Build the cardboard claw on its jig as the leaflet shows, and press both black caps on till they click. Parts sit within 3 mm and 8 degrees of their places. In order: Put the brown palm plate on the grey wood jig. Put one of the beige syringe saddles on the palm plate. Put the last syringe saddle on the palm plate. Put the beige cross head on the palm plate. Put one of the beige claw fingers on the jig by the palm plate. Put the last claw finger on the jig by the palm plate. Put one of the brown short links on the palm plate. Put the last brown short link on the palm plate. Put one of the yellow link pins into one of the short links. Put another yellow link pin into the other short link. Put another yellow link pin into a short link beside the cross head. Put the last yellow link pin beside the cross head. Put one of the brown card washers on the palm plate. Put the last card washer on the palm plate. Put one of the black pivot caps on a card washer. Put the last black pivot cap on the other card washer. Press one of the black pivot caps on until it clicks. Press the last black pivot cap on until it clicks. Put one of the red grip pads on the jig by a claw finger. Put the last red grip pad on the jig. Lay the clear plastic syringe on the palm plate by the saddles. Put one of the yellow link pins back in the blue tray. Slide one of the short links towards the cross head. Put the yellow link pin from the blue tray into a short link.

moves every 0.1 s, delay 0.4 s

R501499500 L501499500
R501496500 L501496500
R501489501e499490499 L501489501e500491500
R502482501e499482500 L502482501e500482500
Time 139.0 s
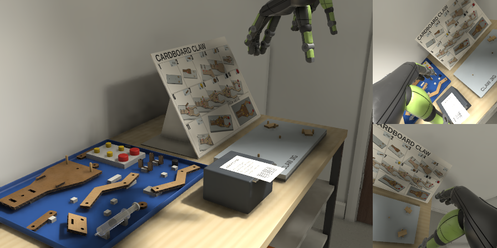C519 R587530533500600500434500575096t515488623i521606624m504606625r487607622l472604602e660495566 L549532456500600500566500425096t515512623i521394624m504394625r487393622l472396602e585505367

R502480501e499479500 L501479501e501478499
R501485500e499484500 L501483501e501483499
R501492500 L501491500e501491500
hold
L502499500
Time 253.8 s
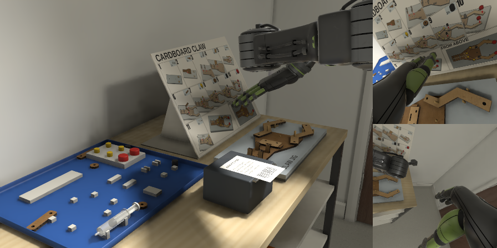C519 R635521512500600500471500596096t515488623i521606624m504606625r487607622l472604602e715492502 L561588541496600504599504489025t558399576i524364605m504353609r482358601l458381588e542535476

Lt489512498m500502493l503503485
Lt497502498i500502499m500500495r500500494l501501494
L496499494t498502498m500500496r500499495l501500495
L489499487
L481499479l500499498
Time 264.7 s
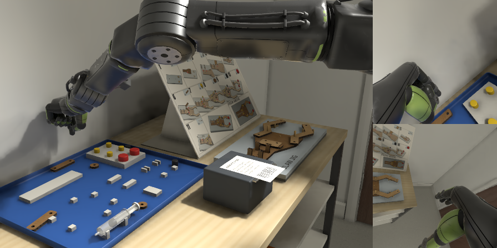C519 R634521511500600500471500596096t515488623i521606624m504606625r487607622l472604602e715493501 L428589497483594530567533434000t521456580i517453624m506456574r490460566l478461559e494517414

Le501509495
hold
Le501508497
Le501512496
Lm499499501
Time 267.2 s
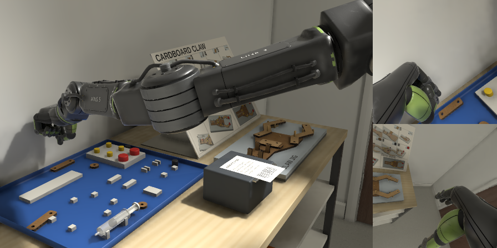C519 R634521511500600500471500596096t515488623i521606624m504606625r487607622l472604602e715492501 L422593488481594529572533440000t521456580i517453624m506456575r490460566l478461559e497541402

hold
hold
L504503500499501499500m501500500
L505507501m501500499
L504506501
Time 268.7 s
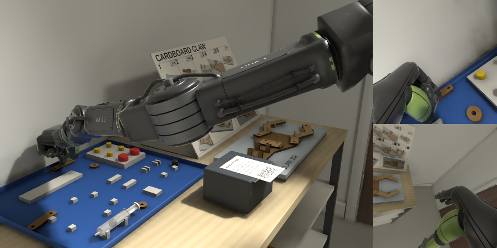C519 R634521512500600500471500596096t515488623i521606624m504606625r487607622l472604602e715492501 L424605487481594528574533441000t521456580i517452624m506456574r490460566l478461559e499547404

L510498501i500503499
L509499501
L509498501i500501500
L506496500
L502493499i500499500
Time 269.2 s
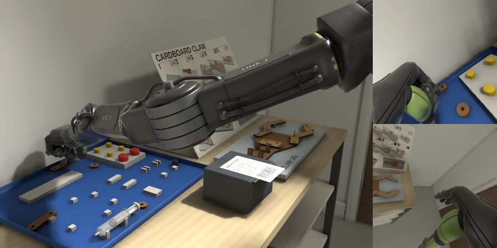C519 R634521512500600500471500596096t515488623i521606624m504606625r487607622l472604602e715492501 L429605488481594528574533441000t521456580i517451625m506456574r490460566l478461559e499548401

L500490499
L497488500
L487487501i500498501
L480489502i500498501
L486493502
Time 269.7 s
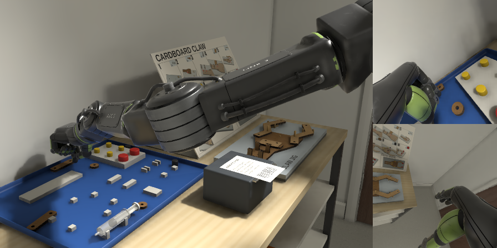C519 R634521512500600500471500596096t515488623i521606624m504606625r487607622l472604602e715492501 L431604488481594528574533441000t521456580i518454624m506456574r490460566l478461559e499548399

L496496500
hold
hold
hold
hold
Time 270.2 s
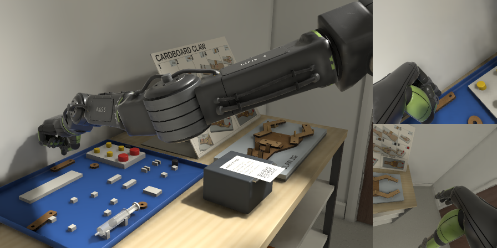C519 R634521512500600500471500596096t515488623i521606624m504606625r487607622l472604602e715492501 L424599489481594528574532441000t521456580i518453624m506456574r490460566l478461559e498545403

L498505496
L495511492
L497510493
L500507497
L501505499
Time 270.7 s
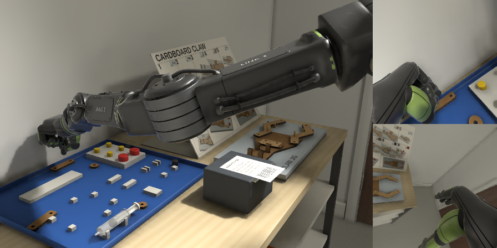C519 R634521512500600500471500596096t515488623i521606624m504606625r487607622l472604602e715492501 L424599489481594528574532441000t521456580i518453624m506456574r490460566l478461559e498545403

L501503500
L501501500
L502501499
L502501499i499499500
hold
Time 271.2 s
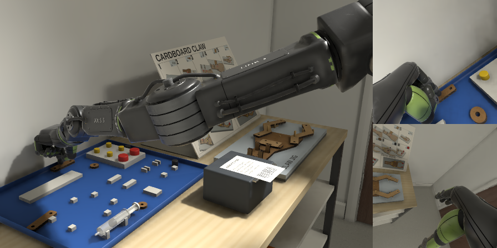C519 R634521512500600500471500596096t515488623i521606624m504606625r487607622l472604602e715492501 L423605487481594528574532441000t521456580i518453624m506456574r490460566l478461559e499547405

hold
Li499498501
hold
L503501499
L504502499
L506502500
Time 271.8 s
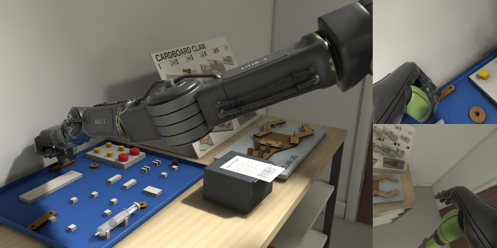C519 R634521512500600500471500596096t515488623i521606624m504606625r487607622l472604602e715492501 L423605487481594528574533441000t521456580i517453624m506456574r490460566l478461559e499548405

L508502501
L510502501
L510501501i500501500e499497495
L507501500
Li500503499
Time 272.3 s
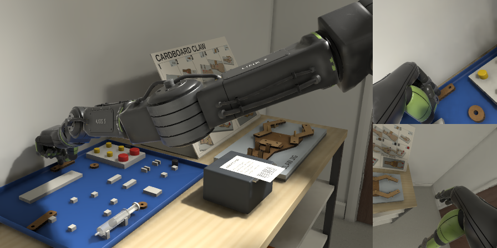C519 R634521511500600500471500596096t515488623i521606624m504606625r487607622l472604602e715492501 L423605487481594528574533441000t521456580i517450625m506456574r490460566l478461559e499548404

Li501505498
Li501506498
hold
L503498500i500501500
L503495503
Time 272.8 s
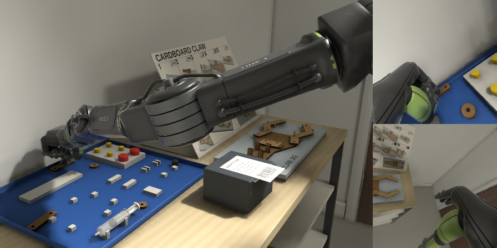C519 R634521512500600500471500596096t515488623i521606624m504606625r487607622l472604602e715492501 L426605487481594528574533441000t521456580i517448626m506456574r490460566l478461559e499547402

L504494509
L504495514i500499500
L503498511
L502500506i500498501
L502502501
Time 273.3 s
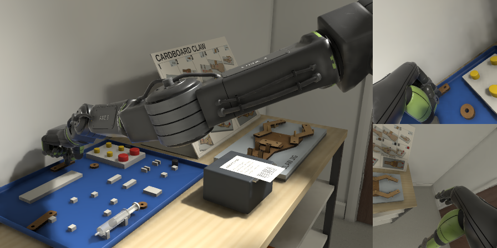C519 R634521512500600500471500596096t515488623i521606624m504606625r487607622l472604602e715492501 L426605488481594528574532441000t521456580i517454624m506456574r490460566l478461559e499547402

L501502499i500501500
L501502499i500501500
hold
L503502499
L504502498
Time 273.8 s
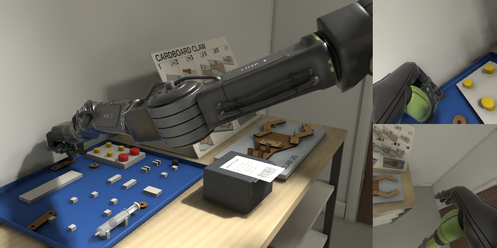C519 R634521512500600500471500596096t515488623i521606624m504606625r487607622l472604602e715492501 L427605493481594528574532441000t521456580i517452625m506456574r490460566l478461559e500549406

L507501498
L509501498
L509501497
L509501497
L507501498
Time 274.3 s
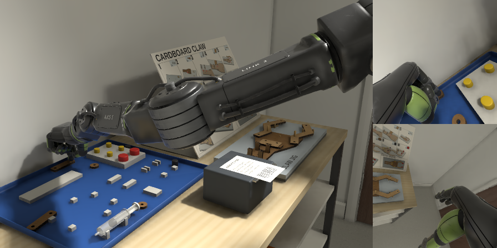C519 R634521512500600500471500596096t515488623i521606624m504606625r487607622l472604602e715492501 L428605493481594528574533441000t521456580i517451625m506456574r490460566l478461559e500549406

hold
hold
hold
hold
L502496499
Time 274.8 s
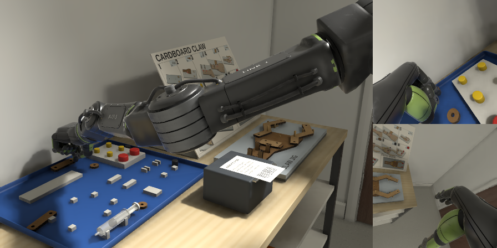C519 R634521511500600500471500596096t515488623i521606624m504606625r487607622l472604602e715492501 L431605492480594528574533441000t521456580i517452624m506456574r490460566l478461559e500549402

L501495499
L501494499
L501492499
L501488500
L501480500
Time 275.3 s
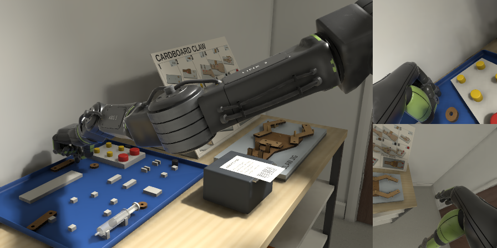C519 R634521512500600500471500596096t515488623i521606624m504606625r487607622l472604602e715492501 L431606492481594528574533441000t521456580i518454624m506456574r490460566l478461559e500549402

L501472499
L502469499
L502471500
L501481500
hold
